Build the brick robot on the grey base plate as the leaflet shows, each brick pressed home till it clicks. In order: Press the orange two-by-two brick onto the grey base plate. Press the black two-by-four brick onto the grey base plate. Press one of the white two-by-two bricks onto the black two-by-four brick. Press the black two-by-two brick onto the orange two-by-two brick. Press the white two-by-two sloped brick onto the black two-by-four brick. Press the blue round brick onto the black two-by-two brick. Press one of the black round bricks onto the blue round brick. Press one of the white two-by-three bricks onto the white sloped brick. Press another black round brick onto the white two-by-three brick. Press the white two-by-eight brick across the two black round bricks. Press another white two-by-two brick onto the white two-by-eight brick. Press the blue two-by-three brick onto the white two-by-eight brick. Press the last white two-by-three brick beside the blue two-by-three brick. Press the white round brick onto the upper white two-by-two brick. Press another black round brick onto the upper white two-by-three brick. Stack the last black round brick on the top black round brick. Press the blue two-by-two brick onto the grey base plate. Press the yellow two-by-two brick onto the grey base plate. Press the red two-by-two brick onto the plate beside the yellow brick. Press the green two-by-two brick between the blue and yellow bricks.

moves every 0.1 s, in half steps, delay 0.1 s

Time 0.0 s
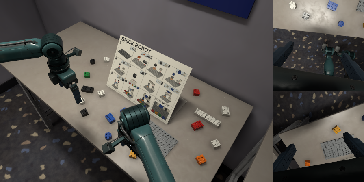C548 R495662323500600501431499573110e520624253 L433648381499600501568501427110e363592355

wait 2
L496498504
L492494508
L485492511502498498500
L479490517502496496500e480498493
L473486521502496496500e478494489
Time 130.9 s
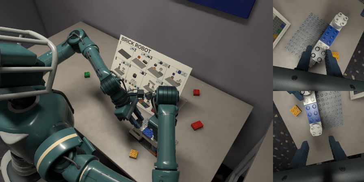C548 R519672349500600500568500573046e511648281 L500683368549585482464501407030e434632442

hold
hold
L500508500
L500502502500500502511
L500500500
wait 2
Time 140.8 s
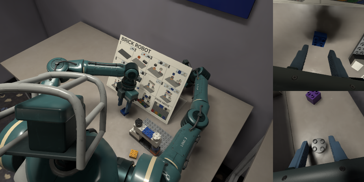C548 R548712457452573550572500569042e552667358 L479704404477596482563500422046e417644408

R500500500500500500500
R500500500
R500496500
R500478498
R502458492
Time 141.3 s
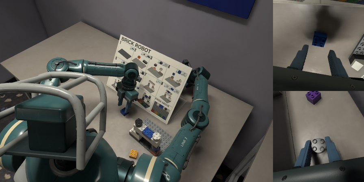C548 R548712457452573549572500569031e552667358 L479704404477596482563500422046e417644408

R509446468500498500500
R517442443500496500500
R524444419500494502500
R526450409500494502500
R527456403500494502500
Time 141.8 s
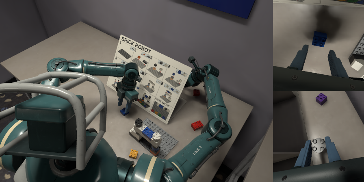C548 R552697443451573549570499571030e567662344 L479704404477596482563500422046e417644408

R525458399500492502500
R519460397498492500500
R509460396498494500500
R495460398500494502500
R483460397500492502500
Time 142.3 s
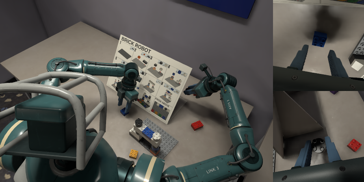C548 R557686415449573546566499575030e581659318 L479704404477596482563500422046e417644408

R464464404500492502500
R446466411498492502500e509486426
R430470419498492500500e501486436
R419472426500492500500e500488450
R411472436500494502500
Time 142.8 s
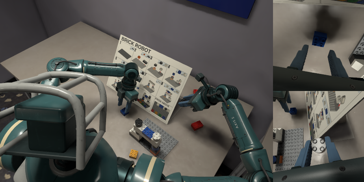C548 R541676388446573542561499579030e585656293 L479704404477596482563500422046e417644408

R409470444500494502500
R402474451500492500500
R400474459500492500500
R397476467498494502500
R395478471500494502500
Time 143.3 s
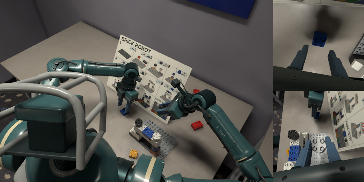C548 R518670376444573539557499582030e585654292 L479704404477596482563500422046e417644408

R403492473500494502500
R415506476500494502500e496484542
R441520483
R474530493
R494524498
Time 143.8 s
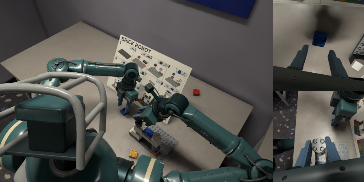C548 R496672370442572537553500585030e584651303 L479704404477596482563500422046e417644408

R500510500500500500500
hold
hold
R502506496 L502524504
R504512492500498498500 L502546506
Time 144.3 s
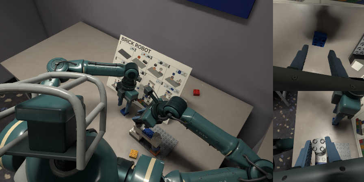C548 R496673370442572537553500585030e584652303 L479704404477596482563500422046e417644408

R502514494 L502544504
R500510496 L502528500498500500475
R500506498 L500514500
R502506500 L500506500
R500508502
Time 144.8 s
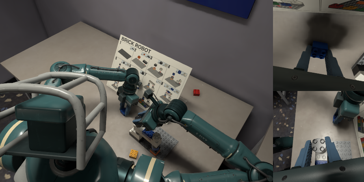C548 R496676369442573536553500585030e585653301 L479712405477595481563500422031e418649408

R500510500 L500502500
R500516500
R500522500
R500520500
hold
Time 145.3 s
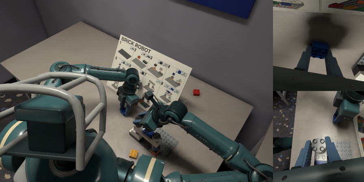C548 R496677369441572537553499585030e585653300 L479712405477595481563500422030e418649408

hold
R500524500
R500528500
R500530500
hold
L502502502500500500500
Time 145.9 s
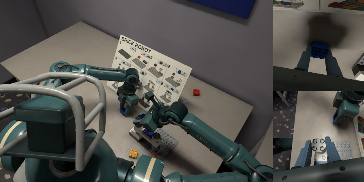C548 R496677369440571537553500585030e585654299 L479712405477595481563500422030e418649408

hold
R500528500
R500516500
R500506500496500496511
R500502500
L500502502
hold
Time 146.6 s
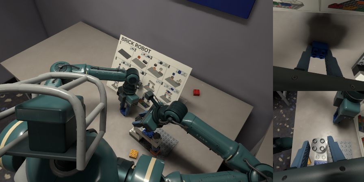C548 R496678369441572536553500585041e585654300 L479712405477595481563500422030e418649408

R500496500
R500476500
R504456502 L500500500
R530454507 L500484500
R557462513500500500503 L506466498
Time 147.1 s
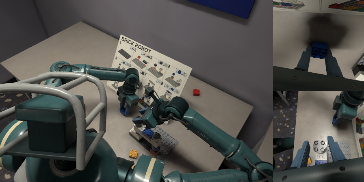C548 R499670369442573536553500585041e585652300 L479711405477595481563500422030e418648408

R581486516 L529452487500498500500
R595512520 L551450472500494500500e545470482
R599528521 L570462463500490500500
R599532521498502498500 L582476458500490500500
R597536529496510496500 L586488454500490500500
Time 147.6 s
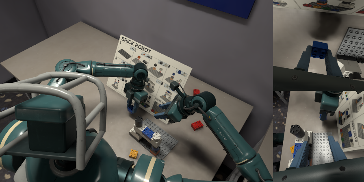C548 R521672374442573536553500585044e585654290 L492701399478596480567500426030e427643405

R592538536496520492500 L582496456500490500500
R584536540494528490500 L572510461500490500500
R572532545492532490500 L558524469500492498500
R566532551490534490500e503496526 L535532482500496498500e529516479
R559532555490534490500 L512530495e512512493
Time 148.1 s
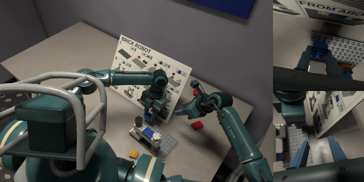C548 R544681385456579543570500571044e585656289 L511703388480595478573500431030e446647394

R555530559490534490500 L502520500e500508500
R551532560488534491500 Le502500500
R549532560488534491500
R545530564488536493500
R543528566488536493500
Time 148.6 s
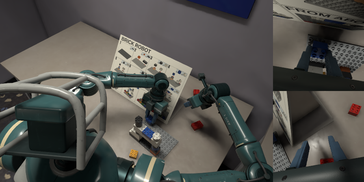C548 R560690403479587545591501542044e584656305 L512706388480596479573500431030e448648393

R539528566488534493500
R537528568488534495500
R535528568488534495500
R533528570488534497500
R531528570488534497500e462494582
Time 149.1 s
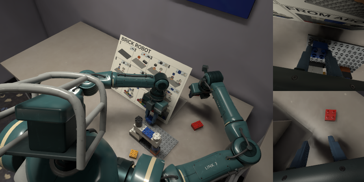C548 R570698420494592539599500515044e580656321 L512706388480596479573500431030e448648393

R527526567488532497500e454492586
R523522563490528500500
R518518551494522500500
R512512539496514500500
R505506522
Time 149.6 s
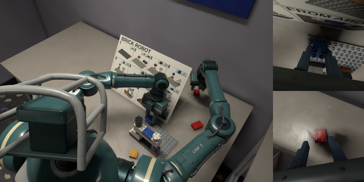C548 R576704436503595530599500489044e568656343 L512706388480596479573500431030e448649393

hold
hold
R500500500
hold
L498508498500500502500
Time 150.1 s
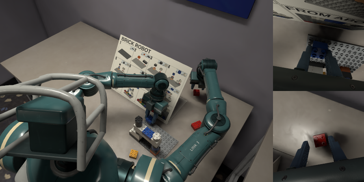C548 R577704438503595530599500488044e565656347 L512706388480596478573500431030e448649393

L496514496502502502500
L498514496
L500510498
L500508500
L500508500
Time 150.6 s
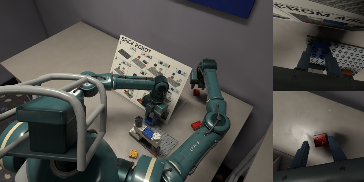C548 R577705438503595530599500488044e565656347 L511709388479596479572501431030e448650393

L500506502
L498502502
L498502500
L500502498
L502502498
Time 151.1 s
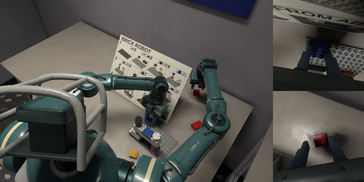C548 R577704438503595530599500488044e565656347 L511710388479596479572501431030e448651394

L502502500
L502504500
L500506500
L500514500
L500522500
L500520500
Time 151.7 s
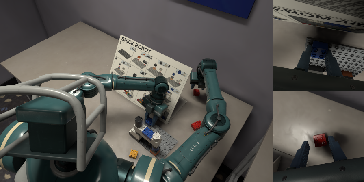C548 R577704438503595530599500488044e565656347 L511710388479596479572501431030e448651393

hold
hold
L500508500
L500502500500500500511
L500500500
hold
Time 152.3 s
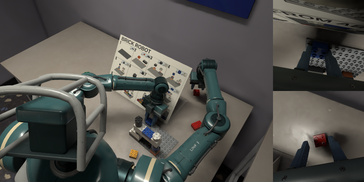C548 R577705438503595530599500488044e565656347 L511711388479595479572501431036e448652393

hold
L500496500
L500476500
L500452500
L500426496502504498500e494456496
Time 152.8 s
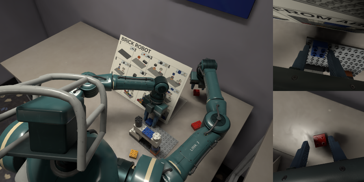C548 R577704438503595530599500488044e565656347 L511709388479595479572501431041e448651393

L498410490504510494503e492442496
L497410484508520490500e486438495
L497420480511528486500
L497428474511530484500
L493432472511530482500
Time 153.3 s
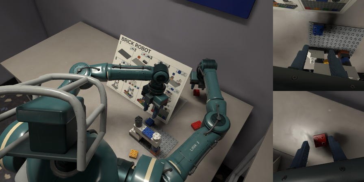C548 R577705438503595530599500488044e565656347 L510685384485598489559500419044e443634393

L490438463511530482500
L486446453509530482500
L483458443507530482500
L479466437507530482500e466470504
L475476435505530480500e466474506
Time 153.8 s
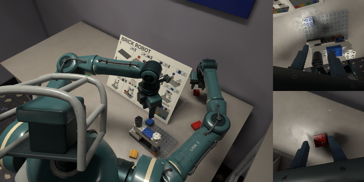C548 R577705438503595530599500488044e565656347 L507671371500600501534501406044e435624393

L471484433503530480500
L467490432503530480500
L465496436501530480500
L462510446499532480500
L464530462499530480500
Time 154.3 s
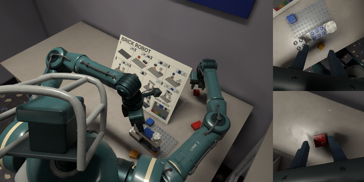C548 R577704438503595530599500488044e565656347 L499668355518598502508501400044e428622396

L473552477499530480500
L487568487497530482500e473550531
L494578490495530482500
L496582492495528482500
L498586494497518488500
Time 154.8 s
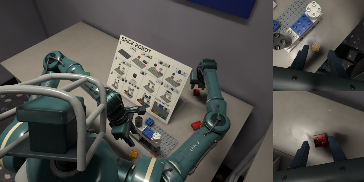C548 R577705438503595530599500488044e565656347 L493682348535593492479500402044e419634404

L498586498
L498572498500502500500
L498550498
L500526500
hold
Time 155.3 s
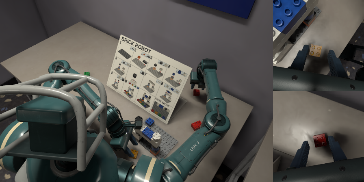C548 R577704438503595530599500488044e565656347 L493703347539591487470500405044e419648408

L500500500
hold
L500504500
L502526504500502500500
L504548506
L504546504500502500500e502518502
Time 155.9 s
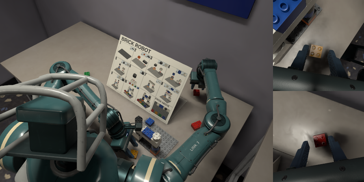C548 R577704438503595530599500488044e565656347 L493706348539591487470500405044e419649408

L500530500e504508500
L500512500e502508500
Le500504500
L500502502
L500500500500500500476
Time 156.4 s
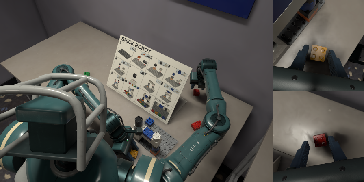C548 R577705438503595530599500488044e565656347 L494713348538591487469500405044e420653408

hold
L500500500
hold
L500496500
L500478500
